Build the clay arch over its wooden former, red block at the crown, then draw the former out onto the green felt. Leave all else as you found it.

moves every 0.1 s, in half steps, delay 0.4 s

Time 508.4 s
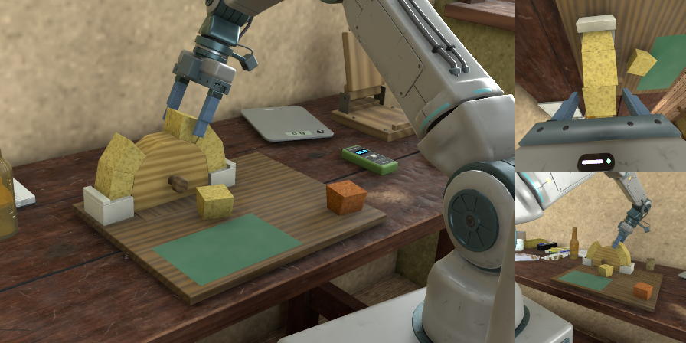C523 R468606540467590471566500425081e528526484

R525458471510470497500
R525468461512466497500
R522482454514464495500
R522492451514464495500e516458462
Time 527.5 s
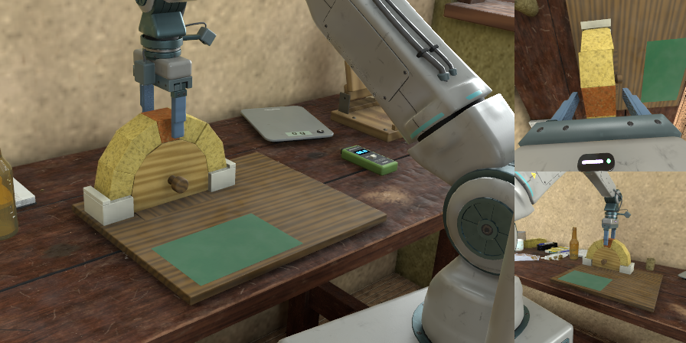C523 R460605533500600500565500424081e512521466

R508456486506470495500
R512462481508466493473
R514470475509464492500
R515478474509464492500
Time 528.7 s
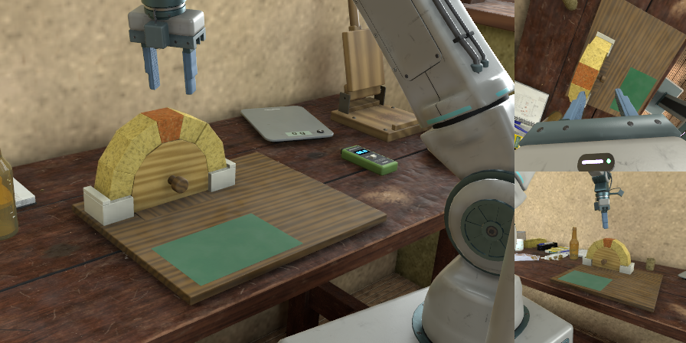C523 R466584522507599515595498469054e521505452

R504544495508466493500
R504546498508464493500
R503546500508464493500
R502544501509464492500
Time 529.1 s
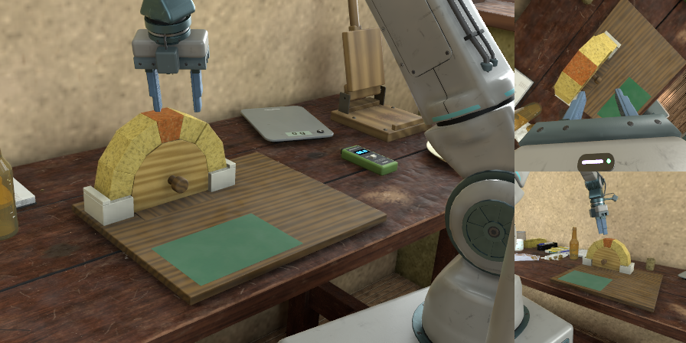C523 R468592519507597524600493496054e523502448

R500544503509464492500
R500544503508466493500
R500544503509466494500
R499546504509464494500
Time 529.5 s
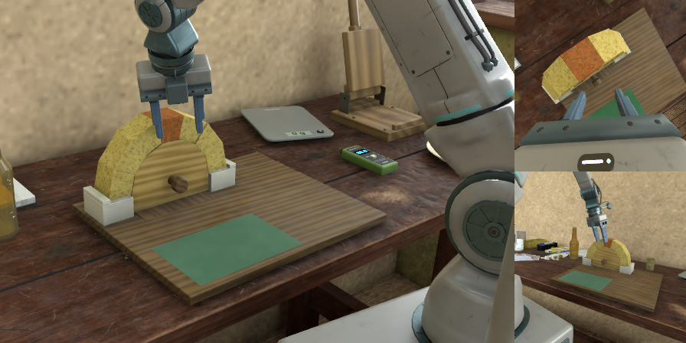C523 R469602518505595531597488522054e522502448

R498542503508468493500
R499534504506474495500
R499524504505480496500
R500514503502488497500
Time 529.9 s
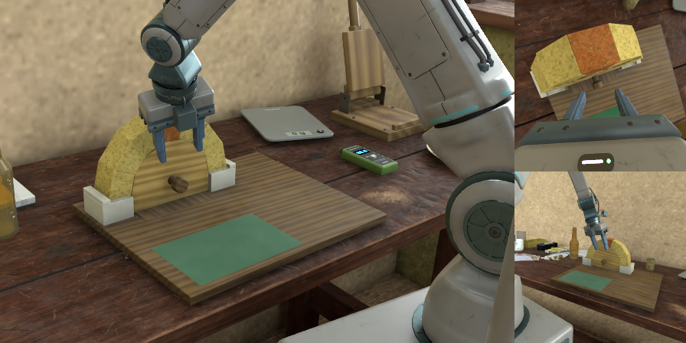C523 R469610519502593537588481543054e520504449

R500506500501494498500
hold
hold
hold
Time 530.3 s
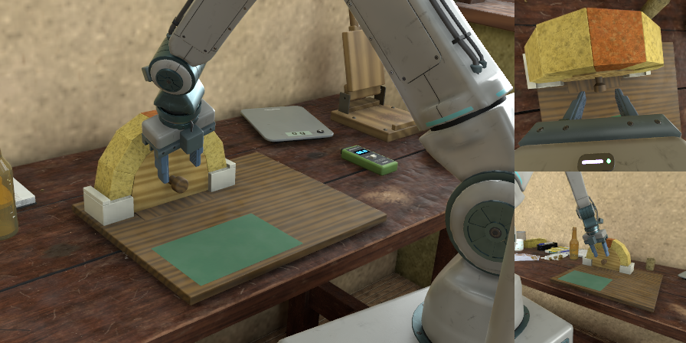C523 R469619520496590543575474561054e517506450

R500506503
R500514507
R499524514
R498534519
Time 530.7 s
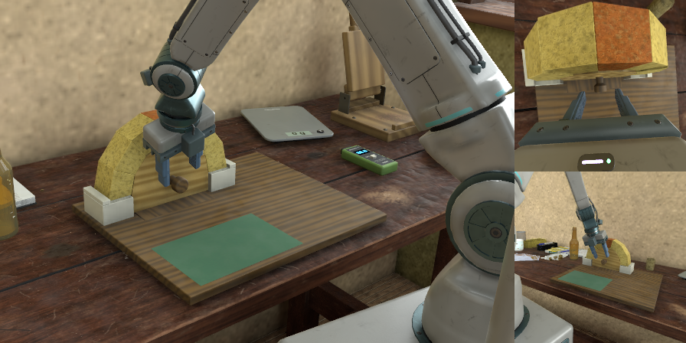C523 R469620520496590543573473563054e517506450

R498534516500500503500
R499528514
R500516510
R501508506
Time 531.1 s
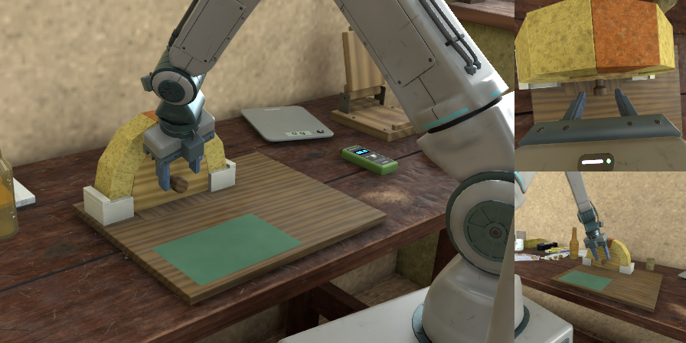C523 R468624522496590543573473563054e515508451

hold
R500500500
R500500500500500500465
hold
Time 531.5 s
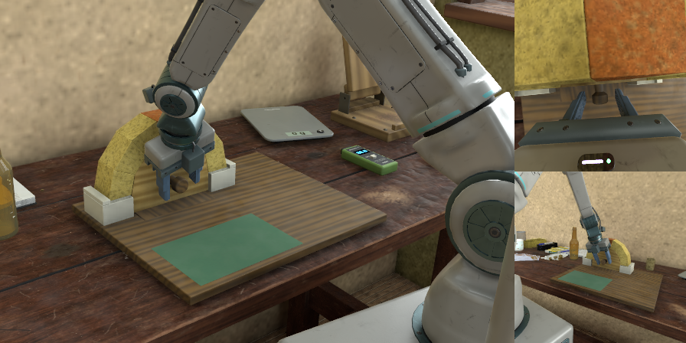C523 R468629524495590543573474563054e512512454

hold
hold
hold
hold
R500500500500500500490
